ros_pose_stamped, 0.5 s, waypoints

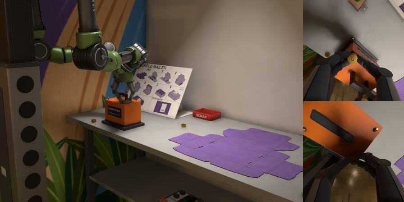R 382 -63 946, 1 0 -100, 63 -78 1, 15, tips 0 -17 145, 12 15 146, -12 16 146. L 464 63 945, -1 0 -100, 60 -80 -1, 15, tips 0 16 144, 12 -16 146, -12 -15 146. Base. Camera -584 -1236 1285, 68 70 -22, 72 -70 1
right_pose: {position: {x: 0.3821, y: -0.0626, z: 0.9458}, orientation: {x: 0.943, y: 0.333, z: 0.003, w: 0.003}}
right_gripper: {position: 0.0149}
right_thumb: {thumb_x: 0.0000, thumb_y: -0.0166, thumb_z: 0.1445}
right_index: {index_x: 0.0115, index_y: 0.0152, index_z: 0.1461}
right_middle: {middle_x: -0.0115, middle_y: 0.0155, middle_z: 0.1457}
left_pose: {position: {x: 0.4637, y: 0.0627, z: 0.9446}, orientation: {x: -0.950, y: -0.314, z: 0.006, w: 0.004}}
left_gripper: {position: 0.0146}
left_thumb: {thumb_x: 0.0000, thumb_y: 0.0164, thumb_z: 0.1443}
left_index: {index_x: 0.0115, index_y: -0.0155, index_z: 0.1462}
left_middle: {middle_x: -0.0115, middle_y: -0.0151, middle_z: 0.1461}
base: {forward: 0.0000, left: 0.0000, turn_left: 0.000}

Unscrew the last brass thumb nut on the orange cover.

right_pose: {position: {x: 0.3830, y: -0.0622, z: 0.9468}, orientation: {x: 0.992, y: 0.125, z: 0.001, w: 0.001}}
right_gripper: {position: 0.0267}
right_thumb: {thumb_x: 0.0000, thumb_y: -0.0230, thumb_z: 0.1449}
right_index: {index_x: 0.0115, index_y: 0.0222, index_z: 0.1464}
right_middle: {middle_x: -0.0115, middle_y: 0.0225, middle_z: 0.1461}
left_pose: {position: {x: 0.4625, y: 0.0616, z: 0.9452}, orientation: {x: -0.994, y: -0.107, z: 0.002, w: 0.000}}
left_gripper: {position: 0.0266}
left_thumb: {thumb_x: 0.0000, thumb_y: 0.0231, thumb_z: 0.1446}
left_index: {index_x: 0.0115, index_y: -0.0222, index_z: 0.1464}
left_middle: {middle_x: -0.0115, middle_y: -0.0219, middle_z: 0.1462}
